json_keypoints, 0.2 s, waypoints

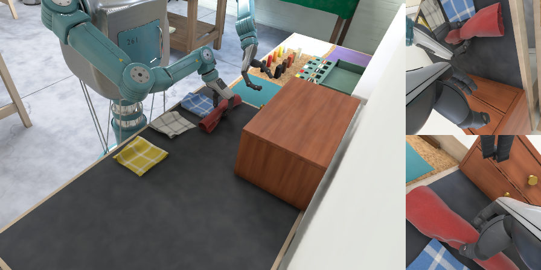R 465 104 22, 0 0 -100, 100 5 0, 23, tips 14 21 125, 20 59 126, 4 60 127. L 559 221 141, 91 4 -42, 17 88 45, 50, tips 15 -14 124, 21 -79 125, 4 -80 125. Base. Camera 926 -669 687, -43 61 -67, 78 62 6
{"right": {"points": [464.9, 103.9, 142.0, 443.5, 103.0, 22.0, 486.5, 105.1, 22.1], "thumb": [13.9, 21.0, 125.0], "index": [20.0, 58.6, 125.7], "middle": [3.6, 59.6, 126.6]}, "left": {"points": [450.1, 215.9, 191.7, 564.6, 251.8, 156.7, 552.8, 190.6, 125.2], "thumb": [14.9, -14.4, 124.4], "index": [21.1, -78.9, 125.0], "middle": [3.9, -79.5, 125.4]}, "base": [0.0, 0.0, 0.000]}

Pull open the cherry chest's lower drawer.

{"right": {"points": [467.7, 104.4, 150.6, 453.8, 103.8, 30.6, 481.9, 105.2, 30.7], "thumb": [16.3, 46.8, 118.2], "index": [19.8, 44.0, 120.1], "middle": [4.8, 50.6, 122.7]}, "left": {"points": [450.0, 216.0, 191.8, 564.5, 251.9, 156.8, 552.7, 190.6, 125.3], "thumb": [15.0, -14.5, 124.4], "middle": [3.9, -79.1, 125.4]}}
